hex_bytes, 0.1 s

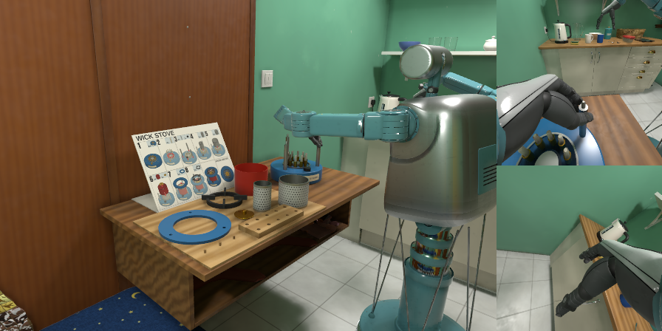R 888 255 1854, 0 100 0, -13 0 99, 96, tips 15 -12 123, 21 106 124, 4 106 125. L 331 371 1591, 57 76 -31, -48 1 -88, 12, tips 21 -30 125, 20 -57 125, 4 -58 124. Base. Camera 538, 0 29 96, 100 -2 0

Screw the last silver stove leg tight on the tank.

800800800800800800000800800800800800800800800800800800800800800800D9E7FA8147F67FE7F08037FC7E87F9800800800
